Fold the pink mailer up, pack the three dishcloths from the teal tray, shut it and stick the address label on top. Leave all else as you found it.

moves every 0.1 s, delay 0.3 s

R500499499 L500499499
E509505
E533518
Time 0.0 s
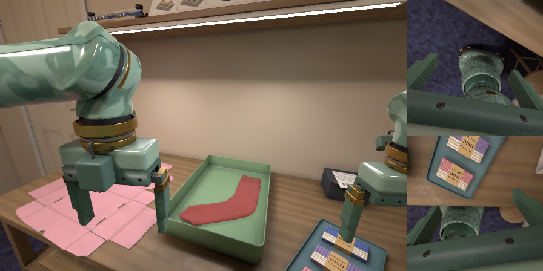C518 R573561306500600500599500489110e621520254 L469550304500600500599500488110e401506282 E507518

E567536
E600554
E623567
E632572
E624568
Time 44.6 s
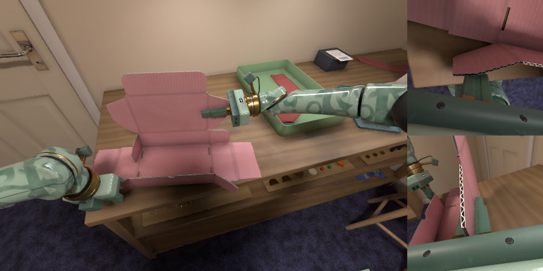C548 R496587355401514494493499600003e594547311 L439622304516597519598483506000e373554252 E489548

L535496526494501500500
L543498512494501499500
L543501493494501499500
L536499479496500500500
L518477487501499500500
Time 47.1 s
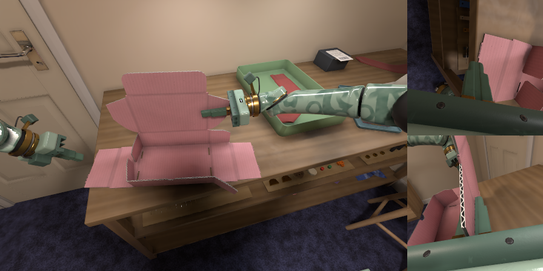C548 R496587355401514494494499600002e594547311 L402618333540587529590456506000e371555247 E489548

R508500499499501506500 L514502500
R503503499 L522501501
R497506499499500498500 L520500501e502498506
R492508499499500495500 L515499501
R489509498499500494500 L513499501500500499500
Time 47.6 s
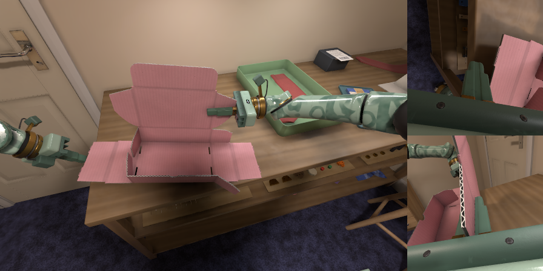C548 R501585354400503493493499600003e596550308 L405619332540587529590456506000e372555247 E489548

R489509498500500495500 L514499501500500497500
R493509498500500498500 L513498501500501495500
R495510498 L513497501500501493500
L514491502500500488500
L517484502501500485500
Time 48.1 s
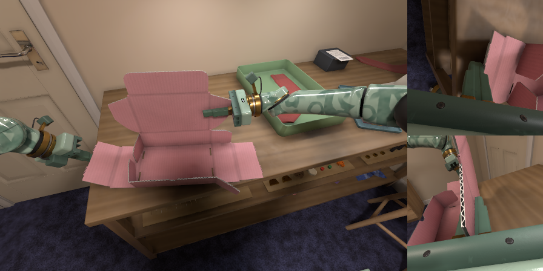C548 R497587355401513494493499600003e595547310 L413619333541586530589455507000e372555249 E489548

L519480502501500490500
L520480502
L523482502500501502500
L522484502499501506500
L523486502499500508500
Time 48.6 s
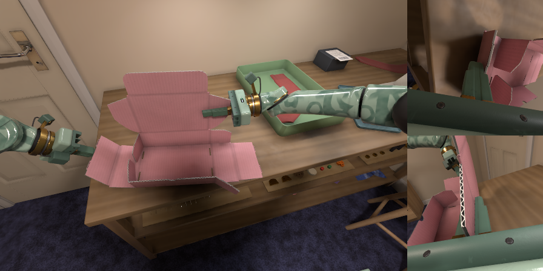C548 R497587355401513494494499600002e594547310 L420612333556577531580440506000e372556248 E489548

L522489501500500508500
L514494501500500505500
L505498501
hold
hold
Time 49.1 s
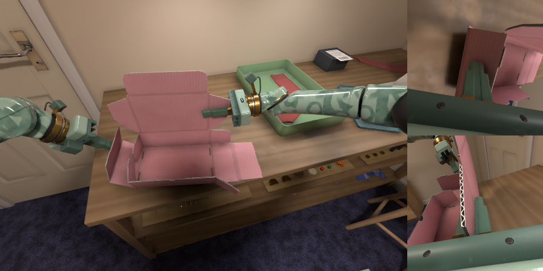C548 R497587355401513494493499600003e594547310 L432604334547583530586449506000e374551254 E489548

L513506502504498497540
L525510503508496495540
L531512503507496494540
L530511502505496496523
L526510501504497502500
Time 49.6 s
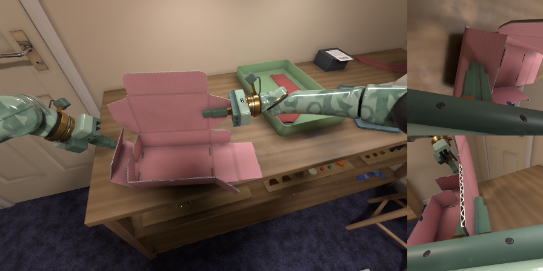C548 R497587355401513494493499600003e594547310 L435604335547582532586449506000e374552254 E489548

L521510502504497508500
L513511501504498515500
L507513500503499520500e514497521
L504516500501499522500
L503518500500499522500
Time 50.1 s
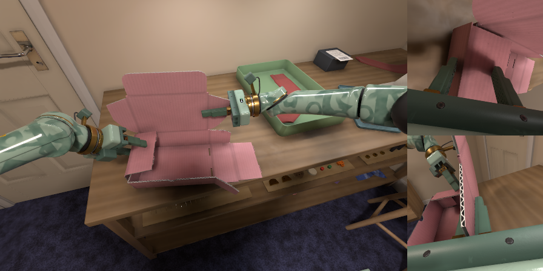C548 R497587355401513493493499600003e594547311 L450608336544578544585448506054e378557258 E489548

L503519500499500515500
L503521500
hold
hold
R497511499 L502515499495501494500
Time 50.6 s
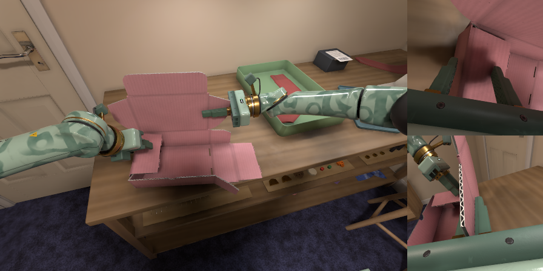C548 R497588355401513494494498600003e594548311 L451608337518584551597476506053e383555267 E489548

L501509497494502484500
L498503496495503480500
R498512498 L492497496495503480500
L485489498496502486500
L480484500496502494500
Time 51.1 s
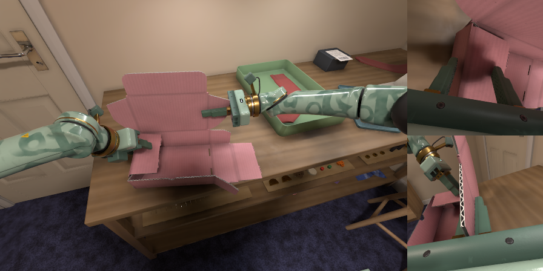C548 R497587355401513494493499600003e594547311 L451609336529583548593464506054e381556263 E489548

L477485500496502499500
L475489500497502500500
L474494500498502500500
L474498500
L482500501499500500500
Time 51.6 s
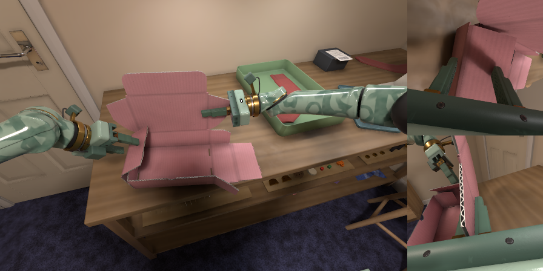C548 R496587355401513494493499600003e594547311 L443603334548578541584445506054e374553254 E489548

hold
L499501501
hold
hold
R498512497 L503503501
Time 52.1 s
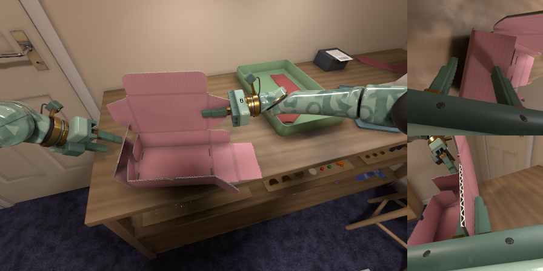C548 R497587355401513494493499600003e594547311 L434601333549579538584445506054e372551250 E489548

R498512496498500499500 L507505501
R498512495497500499500 L509505501
R498512495 L509505501
R498512496497500499500
hold
hold
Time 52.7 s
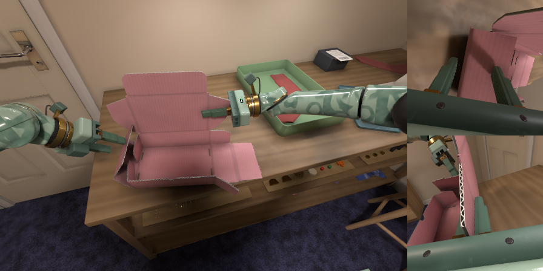C548 R497587354401513494493499600003e594547310 L436602334549579538584445506054e372552251 E489548

hold
L510506501501500499500
L519511501502499498500
L523512502502498499500
L522511502503498502500
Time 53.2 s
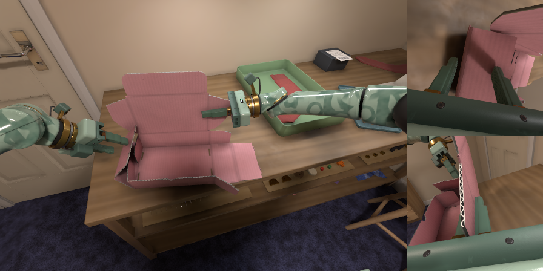C548 R497587354401513493493500600003e595547310 L438603334549578539584445506054e373552252 E489548

L519513501504498509500
L516513500504497517500
L510514500503497523500
L504515500502498524500e519498526
L501515500500500517500
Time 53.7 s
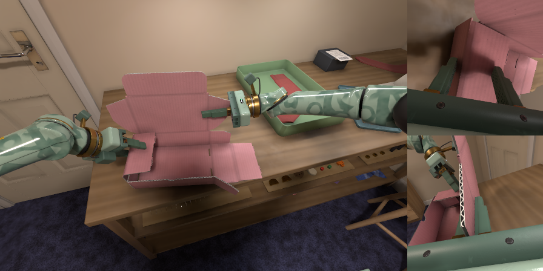C548 R497587354401513493493500600003e594547310 L449609334542579545587451506055e377556256 E489548

hold
hold
hold
L501517500497500503500
hold
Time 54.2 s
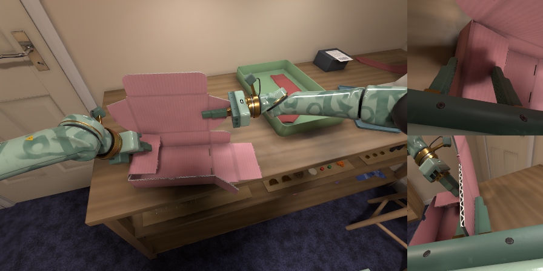C548 R497588354401513494494499600003e594547311 L451609335520584551596473507054e382555265 E489548

hold
hold
hold
hold
L499509500496501494500
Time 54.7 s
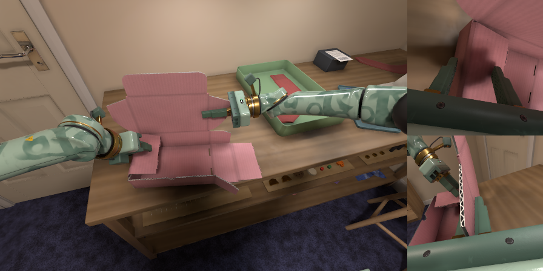C548 R497587354401513494493499600003e594547311 L451609335520584551596473507054e382555265 E489548

L496502500495502485500
L493498500496503481500
L491494501497503481500
L494496502498501487500
hold
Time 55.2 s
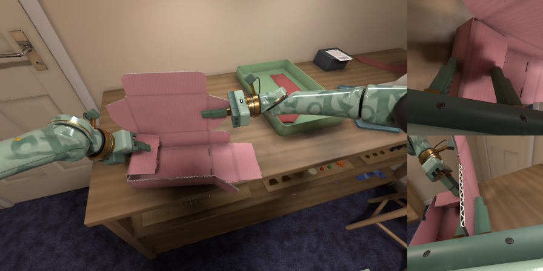C548 R496587354401513493493500600003e594547310 L450609334534582547591459507054e379555261 E489548

hold
hold
L500505500501499510492
L500509500502499520500
L500510501502498524500
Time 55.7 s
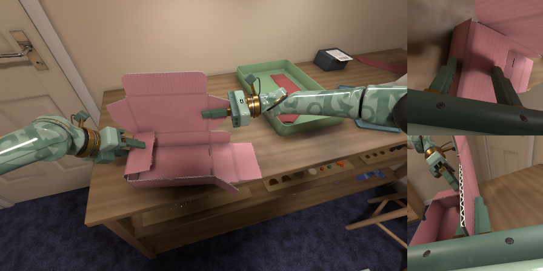C548 R497587354401513493493500600003e594547310 L448608334547576545584445506054e376555256 E489548

L499511501502498523500
L499509501501499515500
hold
L498502501
hold
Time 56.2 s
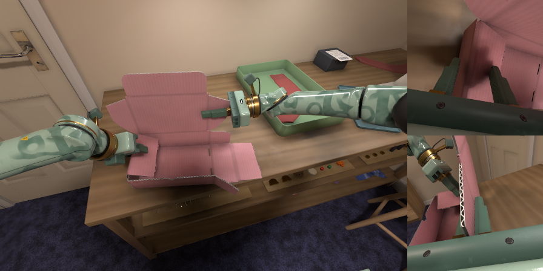C548 R496587354401513493493500600003e594547311 L449611334519585549597475507046e381555263 E489548

hold
L499510501502499510500
L499517502505499519500
L497521507509499518500
L494522510512499512500
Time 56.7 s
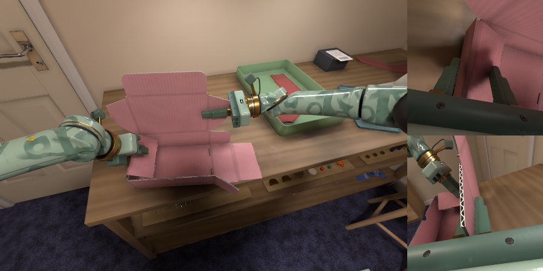C548 R497587354401513493493500600003e594547310 L448612334515586549597479507046e382555265 E489548

L493518508508499507500
hold
L493512504499499503500
hold
hold
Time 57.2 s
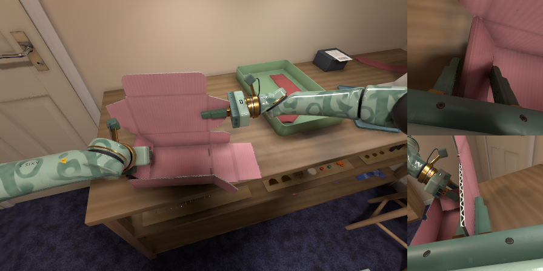C548 R496587354401513493493500600003e594547311 L449617337498578562600498506047e387560269 E489548

L492509502499499505461
L491509502499499507500e504498505
L490509502498498508500
L493508502498498507500
L494508502
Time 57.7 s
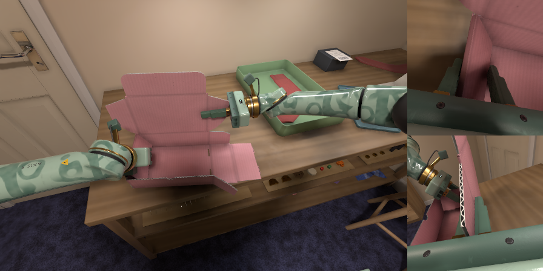C548 R496587354401513493493501600003e594547311 L448618337497578563600500506034e388561269 E489548

hold
hold
hold
hold
hold
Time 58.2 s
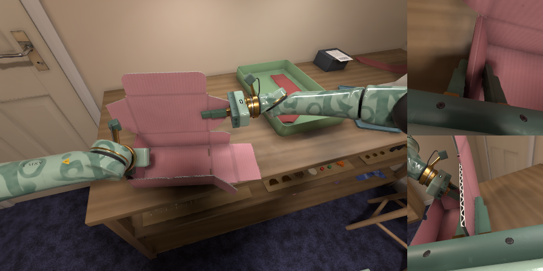C548 R496587354401513493493500600002e594547311 L447618337494578562600503506024e388560270 E489548

hold
hold
hold
hold
hold
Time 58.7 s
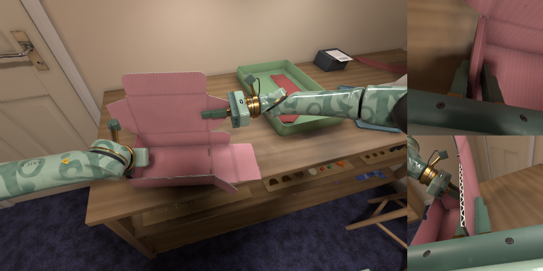C548 R496587354401513493493500600002e595547311 L447618337494578562600503506019e388559270 E489548

hold
hold
hold
hold
hold
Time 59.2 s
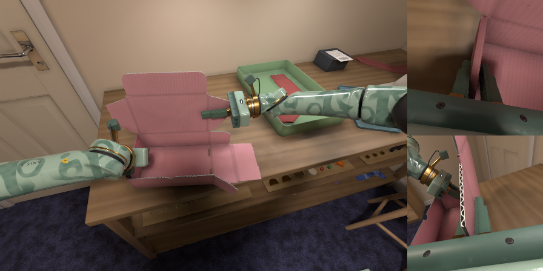C548 R497587354401513493493500600002e595547311 L446618337494579561600503506015e388559270 E489548

L501506503500499504500
L502506503
hold
hold
L502506503500499502497
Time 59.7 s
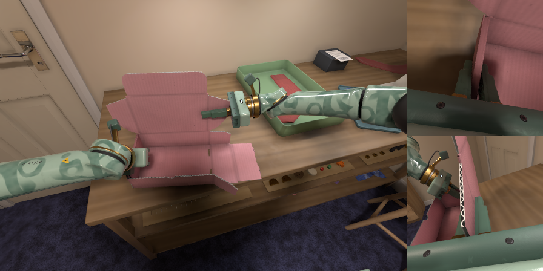C548 R497587354401513493493500600002e595547311 L446618337492579561600505506011e388559270 E489548

hold
L501507502
L500507502
hold
hold
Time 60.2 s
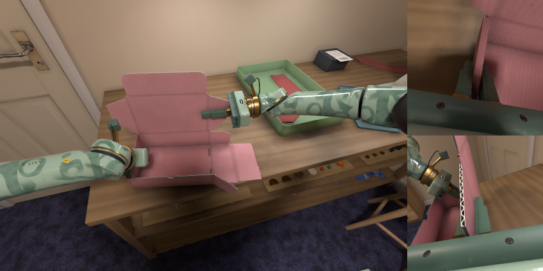C548 R497587354401513493493500600002e595547311 L446618337492579561600505506010e388559270 E489548

hold
L500510503
L500515503
L500519502
L500521502
L500520501
L500519501
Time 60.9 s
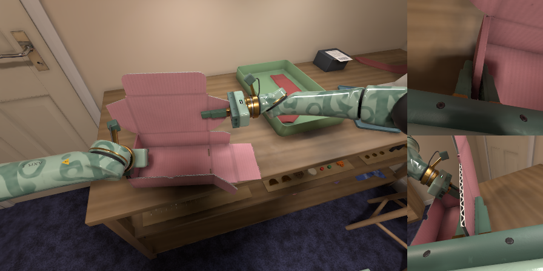C548 R496587354401513494494500600002e594547311 L445619337492578562600505506011e388560270 E489548

hold
hold
hold
hold
L500517502
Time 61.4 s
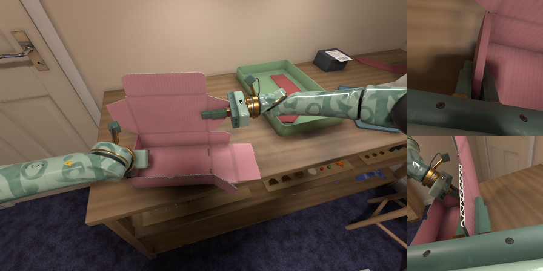C548 R496588354401513494494500600002e594548311 L445620337493579561600504506010e388561270 E489548

hold
hold
hold
hold
hold
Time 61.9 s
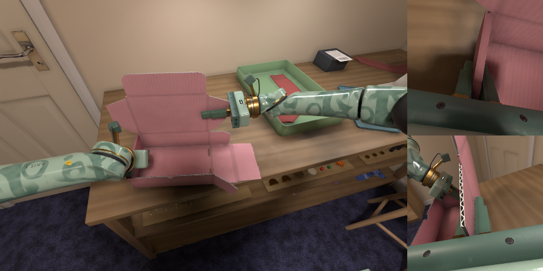C548 R496587354401513494494500600002e594547311 L445621337492579561600505506010e388561270 E489548

hold
L500517502
hold
hold
hold
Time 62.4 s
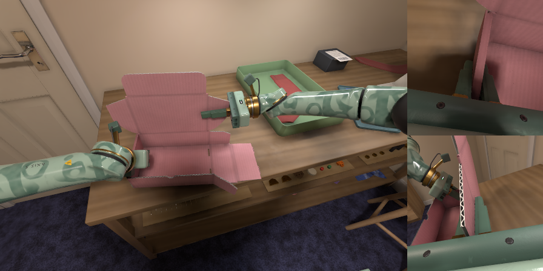C548 R496587354401513494494500600002e594547311 L445621337492579561600505506010e388561270 E489548

L500518502
hold
L500517502
hold
hold
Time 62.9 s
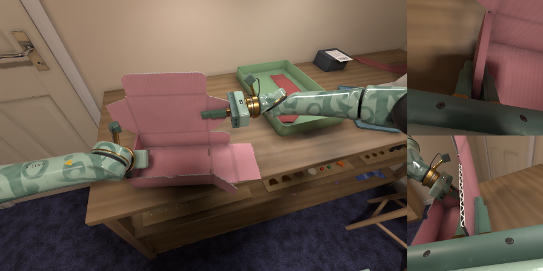C548 R496587354401513494494500600002e594547311 L445621337492579561600505506010e388561270 E489548

L500513502500499503512
L500510502500499504500
L500512502501499505500
L500514503502499505500
L501515503501499505500
